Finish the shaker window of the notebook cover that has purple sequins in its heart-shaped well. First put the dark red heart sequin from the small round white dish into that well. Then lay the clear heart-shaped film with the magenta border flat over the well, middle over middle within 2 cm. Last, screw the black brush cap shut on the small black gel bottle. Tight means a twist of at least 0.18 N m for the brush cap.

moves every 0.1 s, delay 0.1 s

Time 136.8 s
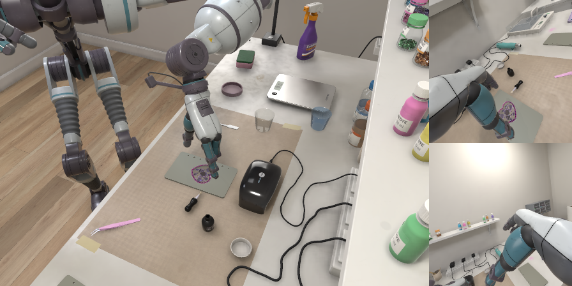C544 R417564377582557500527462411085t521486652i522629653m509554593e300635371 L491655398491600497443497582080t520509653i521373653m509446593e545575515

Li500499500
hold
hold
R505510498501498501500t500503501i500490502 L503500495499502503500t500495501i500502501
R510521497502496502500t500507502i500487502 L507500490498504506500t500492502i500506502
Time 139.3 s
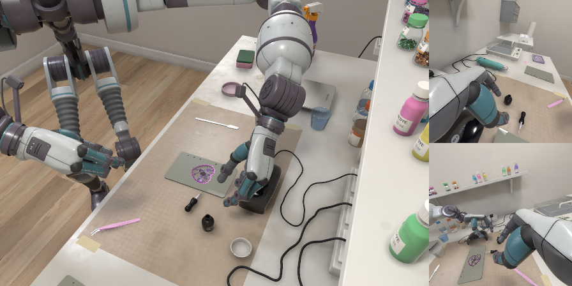C544 R446628369559567545569486429014t522533653i523580654m508554592e305664386 L508653369439578491481497598030t522476653i522408655m509446593e546587511

R515533494502493503500t500499500i500502500 L509500487497504507500
R516533495503494503500 L508501489497504506500
R517531495503494503500 L505501493498503504500
R519529494502494502500
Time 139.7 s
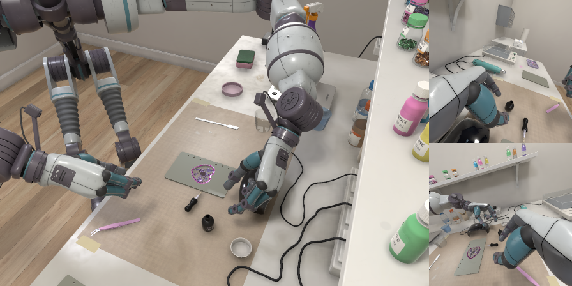C544 R452642367551567553576492436018t521531653i523585655m508554593e310667387 L511653364431572493489499599030t522476653i522408655m509446593e546592505

R523525494502494502500 L500499500
R527522493502495502500
R531517492501496502500
R532513491501496502500
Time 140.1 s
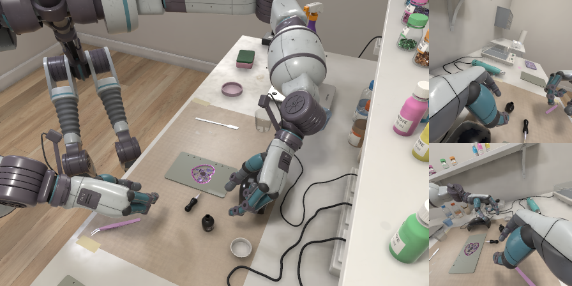C544 R461653365544567560582497443019t521531653i523585655m508554593e319668386 L511653363430571493490500599029t522476653i522408655m509446593e546593504

R529509492501497502500
R524507493501498501500
R514503496
R505502499499500500500
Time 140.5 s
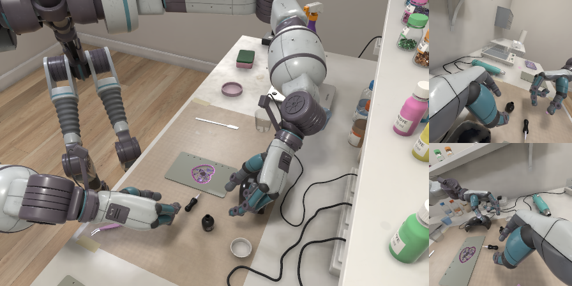C544 R472657362539566563585500447019t521531653i523585655m508554593e332666384 L511653363430571493490500599029t522476653i522408655m509446593e546593505

hold
R499499500
hold
hold
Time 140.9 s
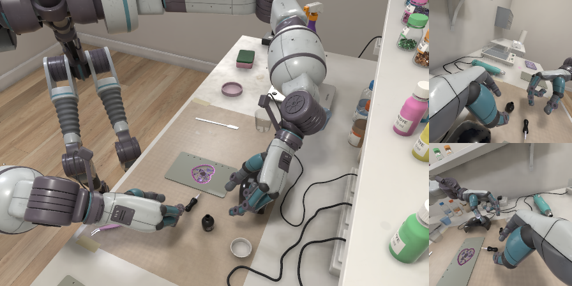C544 R474657361539567563585500447019t521531653i523585655m508554593e333665384 L511653363430571493490500599029t522476653i522408655m509446593e546593505

R507505506
R516511512e512507506
R523518518e517511509
R524521519e517511510
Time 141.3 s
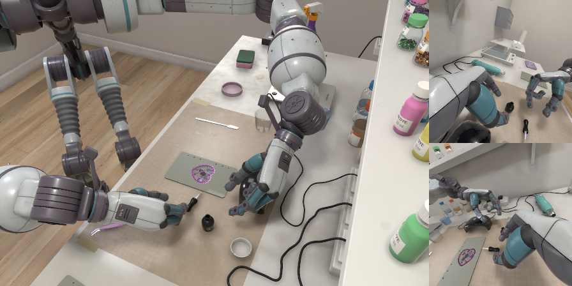C544 R477659364539567563585500447019t521531653i523585655m508554593e335667385 L511653363430571493490500599029t522476653i522408655m509446593e546593505

R518522516500500500500e511510509
R509519510e505508508
R503512504500500500500e501506505
hold
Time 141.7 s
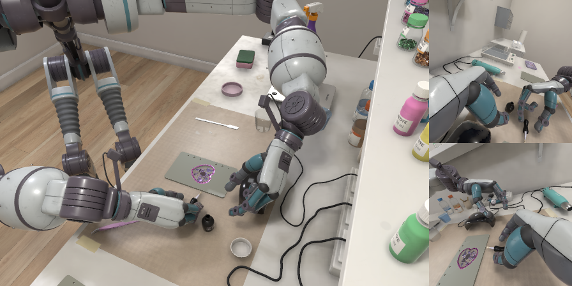C544 R484668370539567563585500447019t521531653i523585655m508554593e340671389 L511653363430571493490500599029t522476653i522408655m509446593e546593505

hold
hold
hold
hold
R499501499
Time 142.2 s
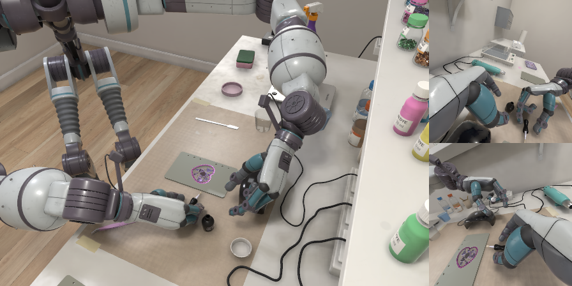C544 R484669370539567563585500447019t521531653i523585655m508554593e340671389 L511653363430571493490500599029t522476653i522408655m509446593e546593505

R499503499
R500505499
R500505500
R500504500
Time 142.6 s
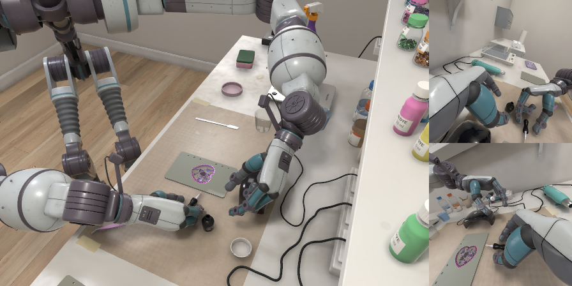C544 R484670370539567563585500447019t522531653i523585655m508554593e339672389 L511653363430571493490500599029t522476653i522408655m509446593e546593505

R500500500
hold
Rt498500500
hold
hold
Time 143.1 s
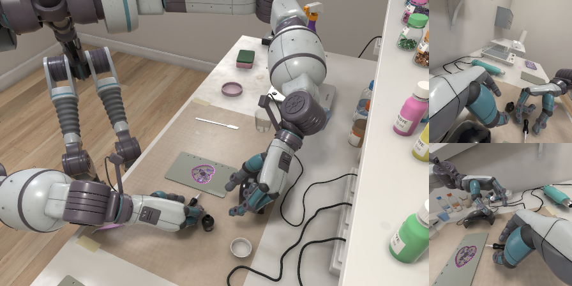C544 R484670370539567563585500447018t522531653i523585655m508554593e339672389 L511653363430571493490500599029t522476653i522408655m509446593e546593505

hold
Ri500499500
Rt499504500i500496500
Rt499505500i500495500
Ri500495500
Rt500505500i501495500
Rt500504500i501495500
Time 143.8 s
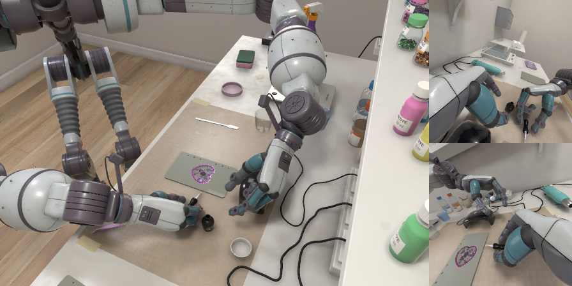C544 R484670370539567563585500447012t522535653i523581655m508554593e339672389 L511653363430571493490500599029t522476653i522408655m509446593e546593505

Rt500504500i501495500
Rt499504500i500495500
Rt499505500i500495500
Rt499505500i500495500
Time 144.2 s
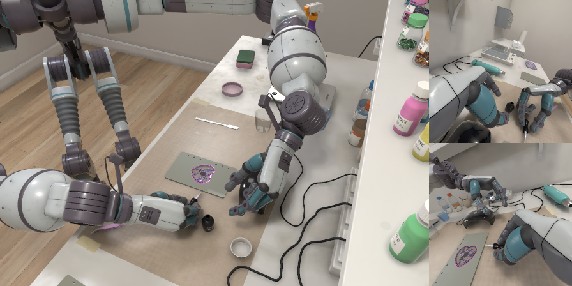C544 R484670370539567563585500447005t522540653i524575655m508554593e339672389 L511653363430571493490500599029t522476653i522408655m509446593e546593505

Rt499505500i501494500
Rt499505500i500498500
Rt500506498i501494498m500500499
Rt501514495i503485494m500499496
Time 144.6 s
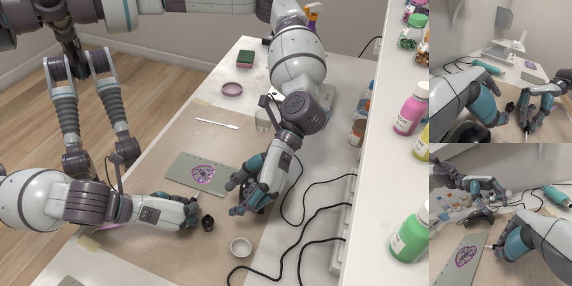C544 R484670370539567563585500447000t522543654i524571656m508554593e339672389 L511653363430571493490500599029t522476653i522408655m509446593e546593505

Rt502522491i504477490
Rt501515495i503484494m500500496
Rt500509497i501491497m501500496
Rt501509497m501500496
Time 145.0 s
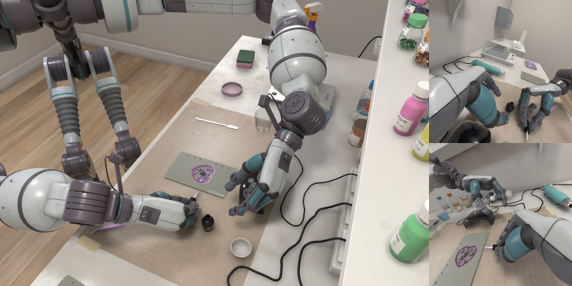C544 R484670370539567563585500447000t522545653i525569655m508554589e339672389 L511653363430571493490500599029t522476653i522408655m509446593e546593505

Ri501491497m500500496
Rm500500496
R500499500
R500497500m500500496
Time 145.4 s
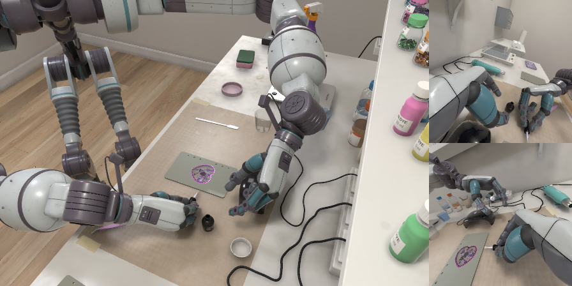C544 R484670370539567563585500447000t522545653i524569655m509554584e339672389 L511653363430571493490500599029t522476653i522408655m509446593e546593505

R500494500
R500492500
R500491500m500501498
R500490500
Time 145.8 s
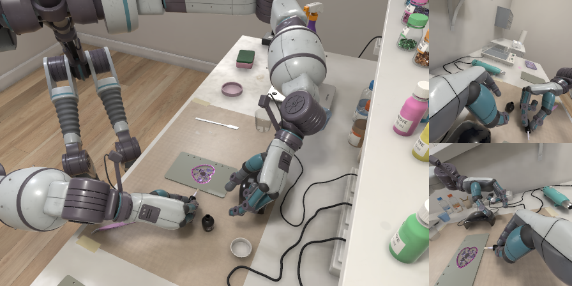C544 R484668370539567563585500447000t521545653i524569655m509554581e340671389 L511653363430571493490500599029t522476653i522408655m509446593e546593505

R500492500
hold
hold
R500498500499499500500
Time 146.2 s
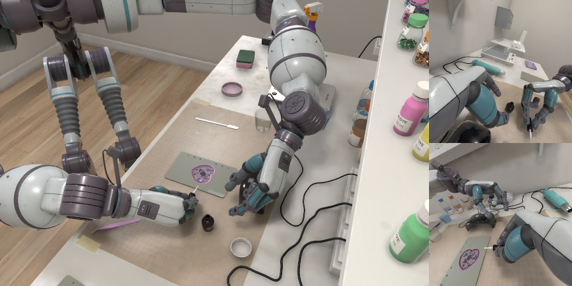C544 R484665370539567563585500447000t521545653i524569655m509555579e340670388 L511653363430571493490500599029t522476653i522408655m509446593e546593505

R500489500496498500500
R501477501492498501500
R502470501488497502500
R503470500485495503500
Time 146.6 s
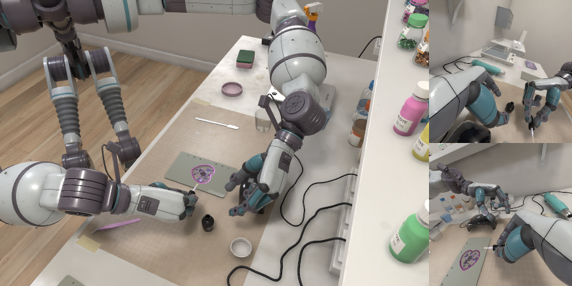C544 R484661370538570560586498449000t521545653i524569655m509555579e340667386 L511653363430571493490500599029t522476653i522408655m509446593e546593505

R505476498483495503500
R506482497482495503500t503510497m500501499
R507487497482495503500
R507486497481494503500e511480490
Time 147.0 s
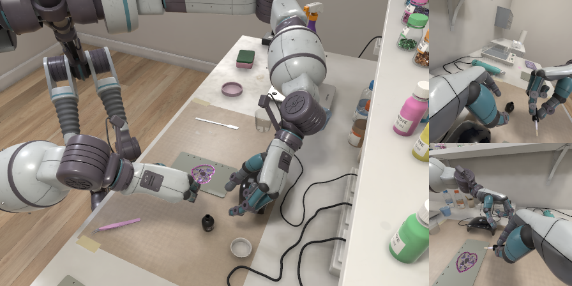C544 R485652369531584545589491456000t521545653i524569655m509555579e343657379 L511653363430571493490500599029t522476653i522408655m509446593e546593505

R507487498481494503500
R507487498482495503500
R506488497482495503500
R506489498482494503500 L499501499
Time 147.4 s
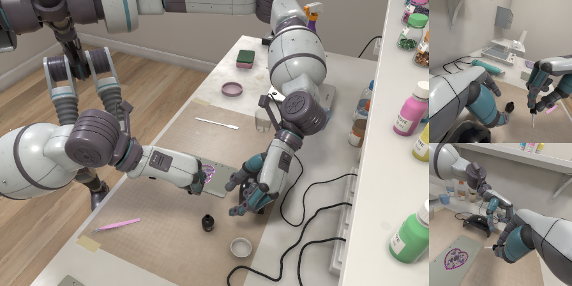C544 R488647367524594523593484466000t522545653i524569655m509556578e347648375 L511653363430571493490500599029t522476653i522408655m509446593e546593505

R506491498482494503500e503474489 L495506497500502501500
R507493498482495502500e500468487 L491513494500503502500
R506496497482495502500e499471489 L489517492500504502500
R505498498482495503500e499472490 L488517492500504502500
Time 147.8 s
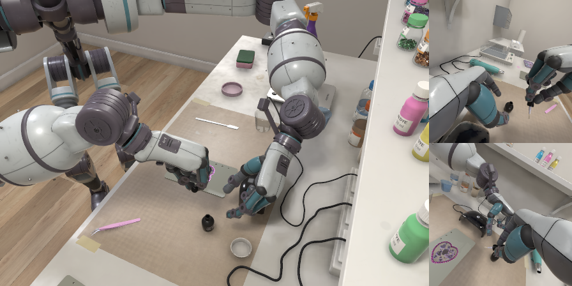C544 R491643365519598500596481478000t522545653i524569655m509556578e349638371 L509655362428570494492500600029t522476653i522408655m509446593e545595502

R505500499482495503500e500470490 L488517492500504503500
R505501499482495503500e498465489 L488516492500504503500
R505501499482494503500e497464490 L489516493499504502500
R505501498482494503500t503512496i502489496e500465492 L489515494499503502500
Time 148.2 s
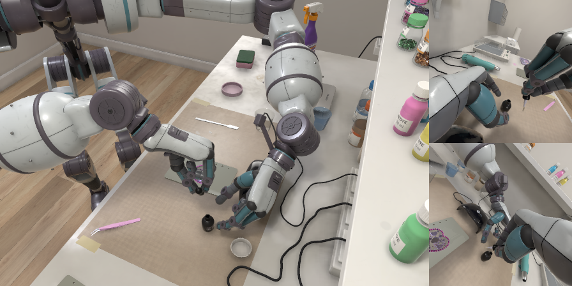C544 R493643363516596476598481490000t522545653i524569655m509556578e349625367 L504662359426567499498500600029t522476653i522408655m509446593e544599496

R505502499482494503500t502510497i501491497e501466494 L489512496500502501500
R505502498482495502500e502466495 L491510498
R504502498482495502500t502510497i501490497e503466496 L491508499
R504502499483495503500t502509497i501491497e505467497 L491508501
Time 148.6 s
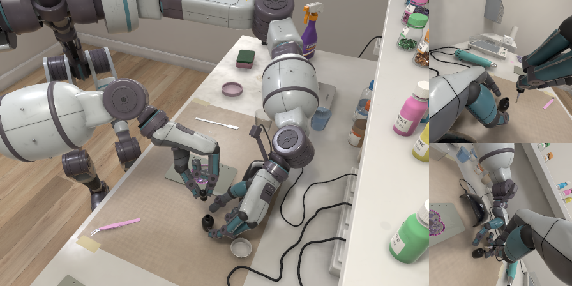C544 R495643361515587453599484502000t522545653i524569655m509556578e349611364 L500667357425566501501500600029t522476653i522408655m509446593e543602492

R504502499485495503500e507468499 L494505501
R503503498488496502500t503510497i502490496e506470500
R502506499493497501500t502509498i501491497e503478500
R500509500e502488500
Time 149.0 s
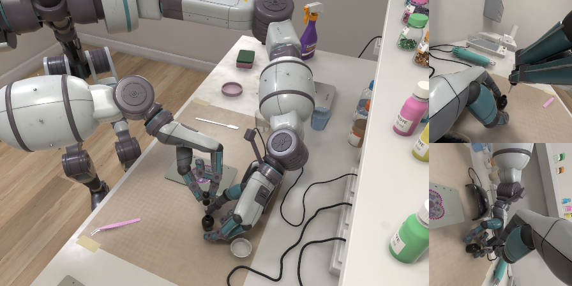C544 R496643360515575436599490511000t522545653i524569655m509556578e351598363 L498669357425566501501500600029t522476653i522408655m509446593e543603492

R500507500t502510497e501496500
R500503500500500500500
hold
hold
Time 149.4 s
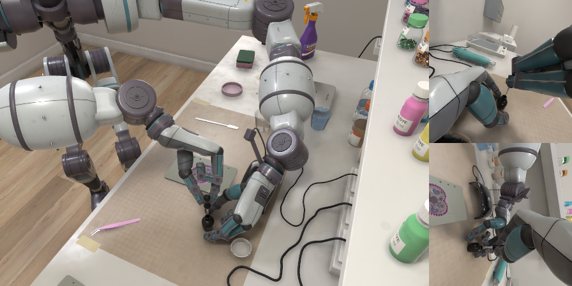C544 R497646360516574434599490513000t523545653i524570655m509556578e352595363 L498669357425566501501500600029t522476653i522408655m509446593e543603492

L500499499500501501500t500499500i500502500
Lt500496500i501506500
hold
Lt500496500i501506500
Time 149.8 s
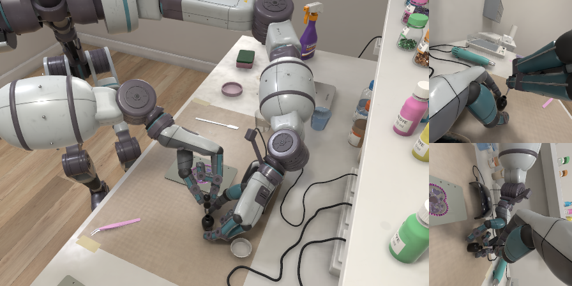C544 R497646360516574434599490513000t523545653i524570655m509556578e352595363 L498669357424565502502500600028t522475653i522410655m509446593e543603491

L500500501t500496500i501505500
Li500505500
Lt500496500i500505500
Lt500496500i500505500
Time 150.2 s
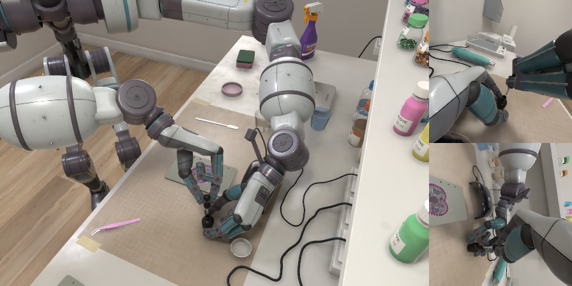C544 R497646360516574434599490513000t523545653i524570655m509556578e352595363 L498669357424565502502500600019t522471653i523417655m509446593e543603491

Lt500496500i501505500
L500501500t500496500i501505500
Lt500496499i501505499
L500502500t501485496i502515495m500500497
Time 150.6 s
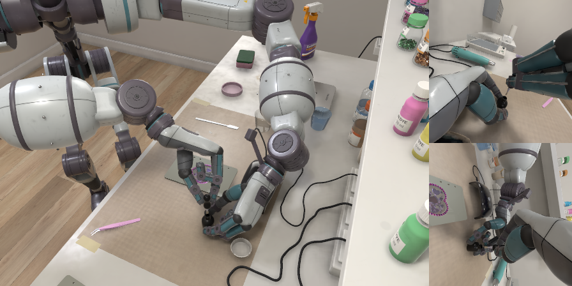C544 R497646360516574434599490513000t523545653i524570655m509556578e352595363 L498669357424565502502500600014t522468653i524421655m509446593e543603491

Lt502476493i504524491m500501496
Lt502473492i504526490
L500501500t502472491i504527490m500500496
Lm500500496
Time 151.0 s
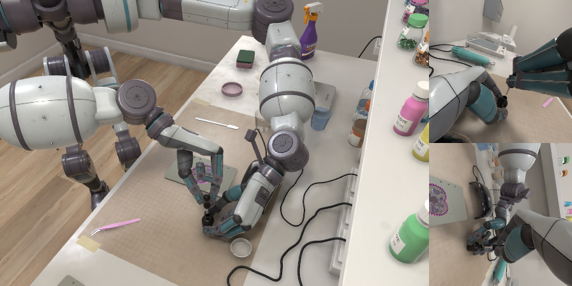C544 R497646360516574434599490513000t523545653i524570655m509556578e352595363 L498670357424565502502500600011t522466653i524423655m509446589e543604491

R500501500 Lm500500496
R500504502498500500500e501498500 Lm500500496
R500507503497500499500e504496501
R501506503 Lm500500496
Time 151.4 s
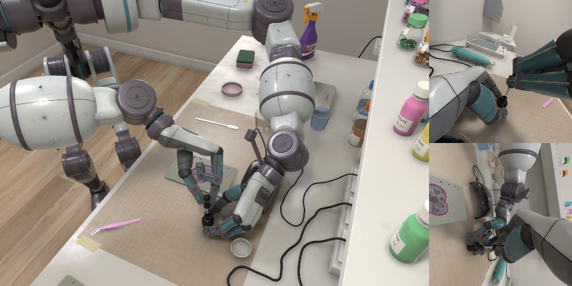C544 R496646360516573434599490513000t523545653i524570655m509556578e352595363 L498670357424565502502500600011t522466653i523423655m509446585e543604491

R501502501499500500500
Lm500500497
R500500499
Rt501508497 Lm500499498
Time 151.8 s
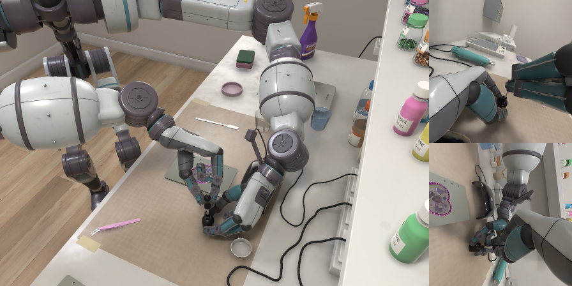C544 R497648361516572432599490513000t523545653i524570655m509556578e353594363 L498670357424565502502500600011t522466653i523422655m509446580e543604491

hold
hold
R500500499501500500500e500494500
R500500498e500489500
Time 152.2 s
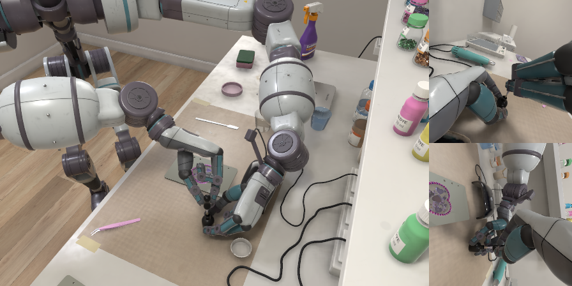C544 R497648361516572432599490513000t523545652i524570655m509556578e353594363 L498670357424565502502500600012t522466653i523422655m509445579e543604491

R500500498501500500500e502485501
R500502500e502487501
R500503500e502488501
R500505500e502490501
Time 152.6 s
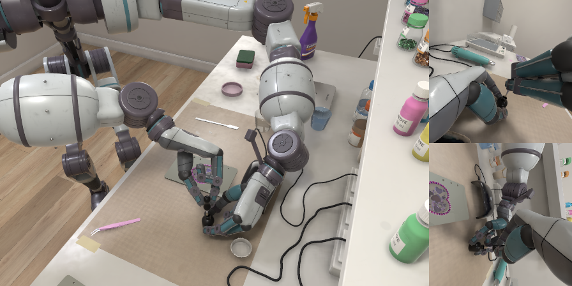C544 R497648360516572433599490513000t523545652i524570655m509556578e353589364 L498670357424565502502500600012t522466653i523422655m509445579e543604491

R500504500e502490501
R500500500t502510498i502488496e500501500
Rt502508498i502490496
hold
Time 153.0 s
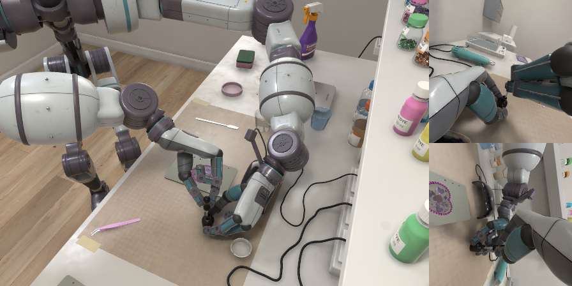C544 R497649360516573433599490513000t522545653i524569655m509556578e354586364 L498670358424565502502500600012t522465653i523422655m509445579e543604491

Rt501509498
Ri501491497 L500500500
hold
hold
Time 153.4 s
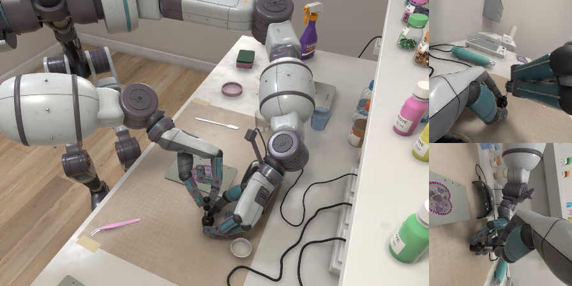C544 R497649360516573433599490513000t522544653i525569654m509556578e353587364 L498669357424565502502500600012t522465653i523422655m509445579e543604491

R500499500
R500498500t503509497
R501498500500500499500
hold
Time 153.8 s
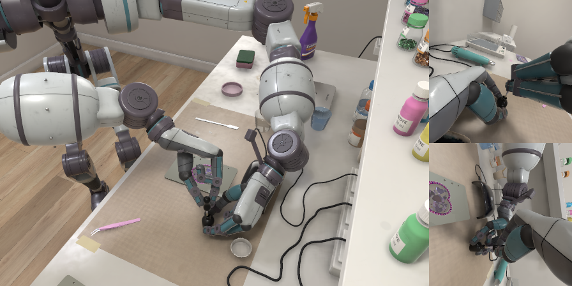C544 R497648360516573433599490513000t522545653i524569655m509556578e353587364 L498669357424565502502500600012t522465653i523422655m509445579e543604491

R501500500500500499500
R501499500500500499500
hold
hold
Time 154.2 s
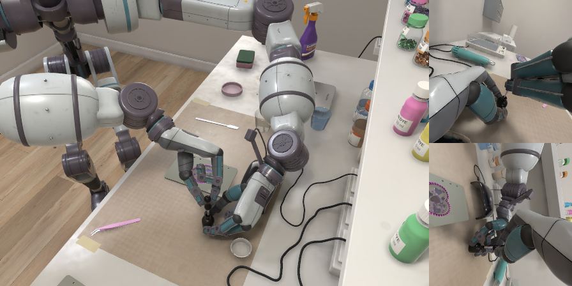C544 R497648360517572433598489513000t522545653i524569655m509556578e353587364 L498669357424565502502500600012t522465653i523422655m509445579e543604491

hold
R499501500499500501500
R499501501498500502500
hold
hold
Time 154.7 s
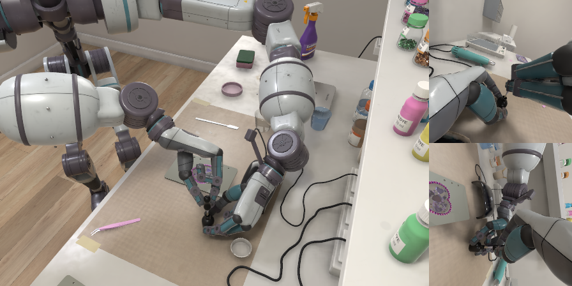C544 R497648361516572432599490513000t522545653i524569655m509556578e354587364 L498669357424565502502500600012t522465653i523422655m509445579e543604491

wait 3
R501501501
R500502501
R500504500
R500504499
